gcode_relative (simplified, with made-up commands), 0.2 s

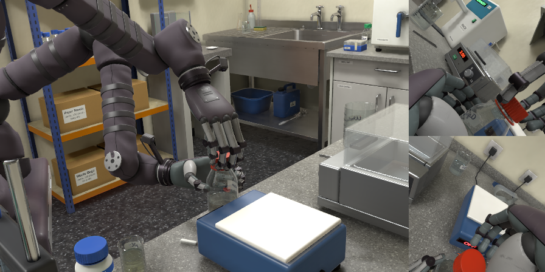R 540 -264 129, 1 0 -100, 23 -97 0, 55, tips 15 6 139, 21 76 140, 3 75 140, -12 71 136, -27 74 121. L 538 -256 69, 15 -99 1, -99 -15 -4, 55, tips 17 -6 140, 21 -77 141, 4 -77 141, -12 -77 136, -27 -72 120. Camera 271 -1021 470, 28 90 -34, 95 -32 -7

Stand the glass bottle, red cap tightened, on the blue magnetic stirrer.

T1 G91 G1 X0.5 Y0.3 Z0.0 A0.0 B0.1 C23.0 S52.8
T1 M100 (thumb) 0.4 1.4 0.3
T1 M100 (ring) 0.0 1.6 0.0
T1 M100 (little) 0.0 1.4 0.1
T2 G91 G1 X-0.3 Y-0.2 Z0.1 A0.0 B0.0 C0.0 S40.6
